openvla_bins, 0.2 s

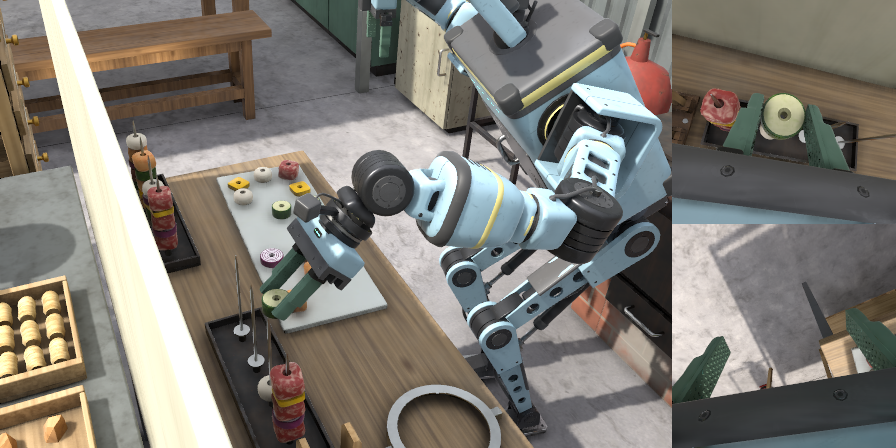R 95 -417 1606, -2 81 59, 19 58 -79, 110. L -78 99 934, -66 73 18, -41 -55 73, 38. Base. Camera 848, 2 -81 -59

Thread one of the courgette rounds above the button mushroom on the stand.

128 128 128 128 128 128 255 121 134 128 128 128 128 85 128 128 128
